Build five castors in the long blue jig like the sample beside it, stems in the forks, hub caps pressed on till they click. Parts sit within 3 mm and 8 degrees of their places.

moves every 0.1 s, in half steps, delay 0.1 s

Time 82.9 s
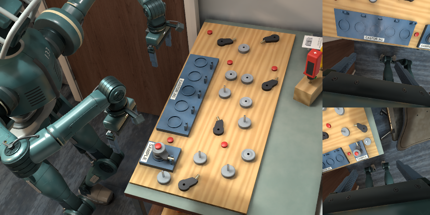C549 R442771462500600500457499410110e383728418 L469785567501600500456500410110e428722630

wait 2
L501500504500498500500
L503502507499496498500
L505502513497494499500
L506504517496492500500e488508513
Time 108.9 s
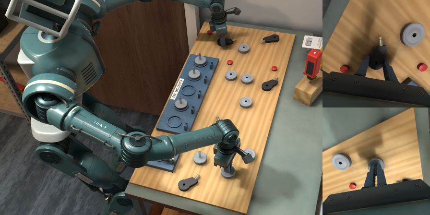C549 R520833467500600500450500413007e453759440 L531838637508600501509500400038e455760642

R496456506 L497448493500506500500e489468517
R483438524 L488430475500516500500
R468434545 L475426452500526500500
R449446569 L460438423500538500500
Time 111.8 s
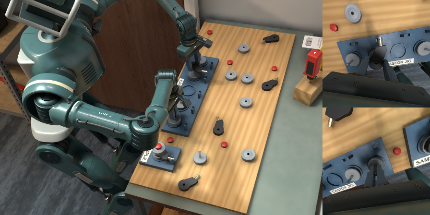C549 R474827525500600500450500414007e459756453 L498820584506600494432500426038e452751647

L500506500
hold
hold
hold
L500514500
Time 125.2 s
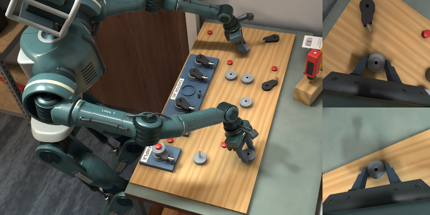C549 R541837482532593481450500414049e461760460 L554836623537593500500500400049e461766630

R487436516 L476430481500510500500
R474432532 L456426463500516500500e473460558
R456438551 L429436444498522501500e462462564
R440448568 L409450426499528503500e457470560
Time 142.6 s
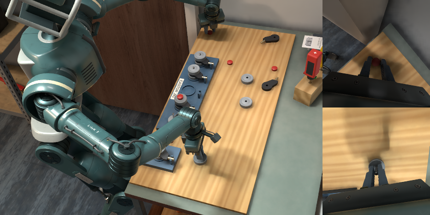C549 R497833482510599498474500403008e446753429 L518837658492595529597500526024e451761646

L500500500
hold
R500496500 L500496500
R500478500 L500478500500504500500e498482507
R500454506 L500456496500508500500
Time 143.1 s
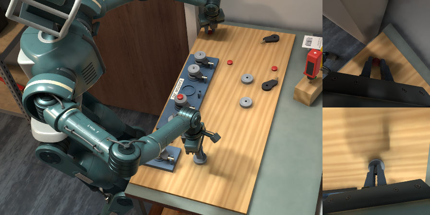C549 R497832482510599497474500403007e446753429 L518836658492595530597500526023e451761646

R500434528 L497438482500524500500
R497428555 L496430461500540500500
R497438582 L493436438498558501500
R497452604 L490448418499570503500
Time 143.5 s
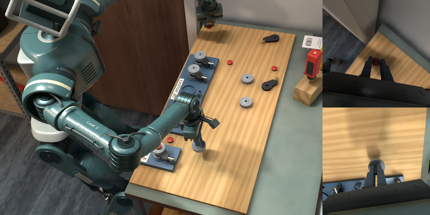C549 R497819490510599497474500403007e448748430 L517823652499595531600499504023e447755651

R498468617 L486462403499582503500
R497478621e551490588 L485474394499586503500e487484511
R496488624e544492597 L483484389498584501500e492488507
R496492628 L483490384498582501500e502494499
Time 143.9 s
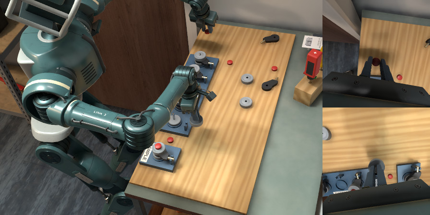C549 R496813514510599497474500403007e457745446 L515815632516595527585500447023e443751655

R497498625 L483496399498568501500e507498495
R496498624 L487498415498550501500
R496502624 L489500438500530500500
R496504617 L492500458500516500500
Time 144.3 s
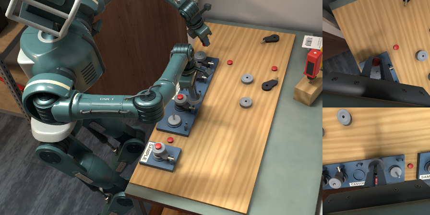C549 R495812540510599497474499403007e464745469 L511814612526595516554500416023e444750654

R497510604 L496500478
R496516585
R498524556
R501526530
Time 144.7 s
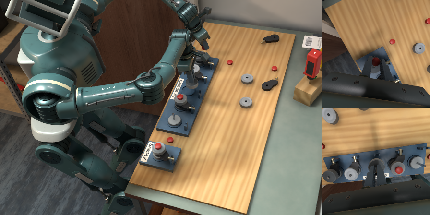C549 R493815561510599497474499403007e464748491 L511814608527595515550500413023e445751653

R502516510
hold
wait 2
R500500500
R494504502 L495502498
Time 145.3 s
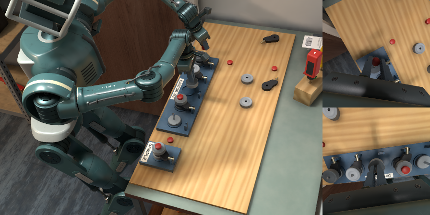C549 R494818563510599497474500403007e463750495 L511814608527595515550500413023e445751653

R485512506 L484506491
R479520506 L478510487
R479526506 L478510487
R484530504 L483512489
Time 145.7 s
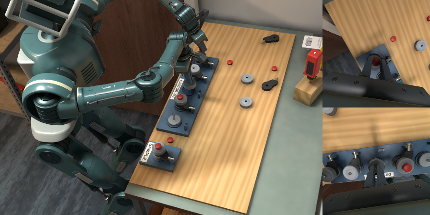C549 R490821564510599497474500403007e462751495 L508815606527595515550500413023e445751653

R491532504 L490512495
R496526501 L497514497
R500518500 L499514498
R500512500 L500514500
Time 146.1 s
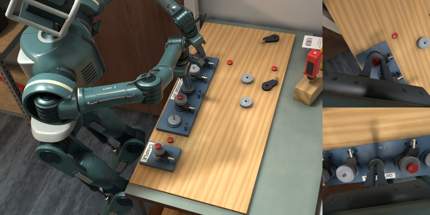C549 R489826565510599497474500403007e462755496 L506818605527595516550500414023e445752653

R500510500 L500512500
R500508500 L500516500
L500522500
L498528501
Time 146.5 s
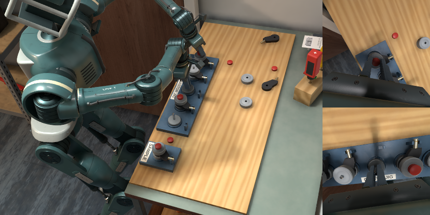C549 R489828565510599497474500403007e462756496 L506819605527595516550500414023e445753653

L498532501499502503500
L498524501
hold
hold
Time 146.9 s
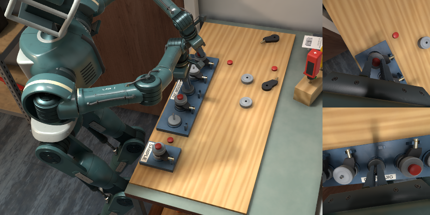C549 R489828564511599497474500403007e462756496 L506820605528595516550500413023e445754653

L500514500
L500506500
L500502500
R503500501500500500517 L500500500498500501514
hold
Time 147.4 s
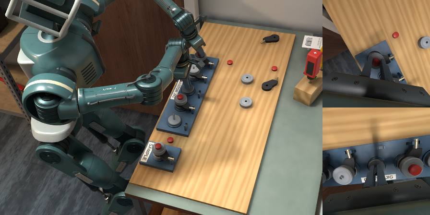C549 R489828565510599497474500403007e462756496 L506820605527595515550500413023e445754653

R500500500
hold
R500496500 L500496500
R500474500 L500482500
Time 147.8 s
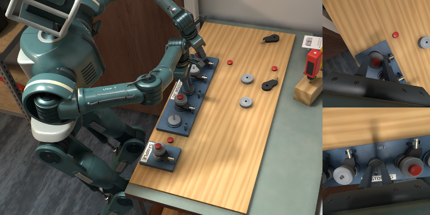C549 R489828565510599497474500403024e462756496 L506820605527595515550500413037e444753653

R499450498 L506468500501502502500
R499440492 L532472499500518504500
R498446479501500502500 L561490496498536507500e521490483
R494466445501500504500 L580504497496558512500e532492473
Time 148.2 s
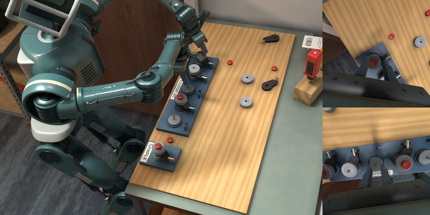C549 R489818564510599497474500403024e463751495 L510815604526596512542500409037e445752653

R486482409502500506500 L586510495497576514500
R483494382502500510500 L586516495498586516500
R482500374502500512500 L580524495502586516500
R483504382502500510500 L566536498503576514500
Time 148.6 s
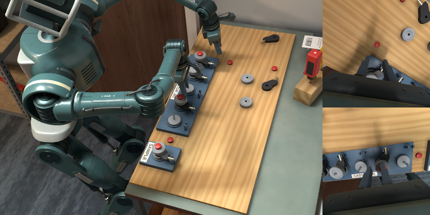C549 R486814544505600499474500403024e464747476 L528818604518598498489500401037e453752645

R483502399501500508500 L549548500504564511500
R486502426500500506500 L529546502503542507500
R491502450 L513538501503524503500
R496502474 L504520500
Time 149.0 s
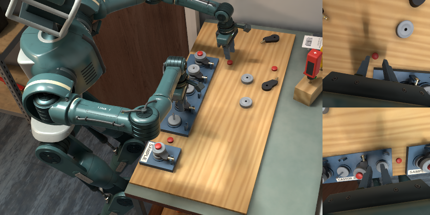C549 R483815525501600500474501403024e461747455 L537826603509599494452499412037e462757632

L501508502
L500502500500500500500
hold
hold
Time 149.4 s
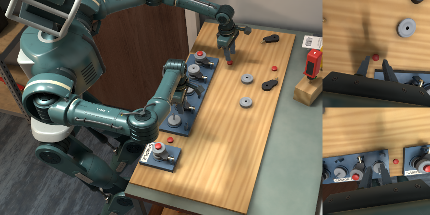C549 R483815523500600500474500403024e460747452 L537828604509599495450500413037e463758631

L498520501
L498538501
L498542501
L499530503
